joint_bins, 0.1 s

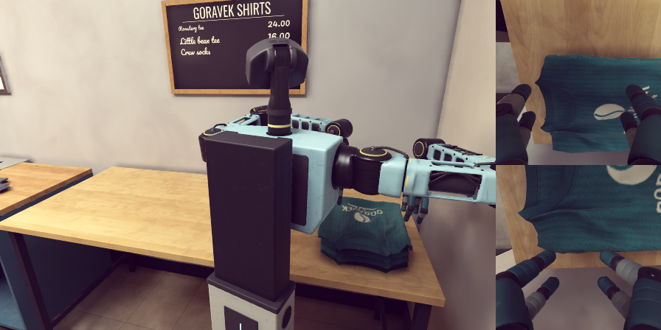R joints 92 87 -94 125 93 -86 24, 366 -326 166, -3 8 -100, 97 24 -1, 49, tips 19 -33 131, 19 32 131, -19 32 131, -19 -32 131. L joints 97 2 -89 104 -82 89 116, 309 -88 212, 0 0 -100, 97 24 0, 108, tips 19 62 132, 19 -62 132, -19 -62 131, -19 61 131. Torso joints 710. Base. Camera -666 -364 668, 79 51 -34, 53 -85 -3

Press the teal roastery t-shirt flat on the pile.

127 128 127 129 126 129 129 77 128 131 128 128 124 127 128 124 127 128 132 127 129 130 129 128 129 129 126 255 128 128 128 128 128 128 128 128 128 128 128 128 128 128 128 128
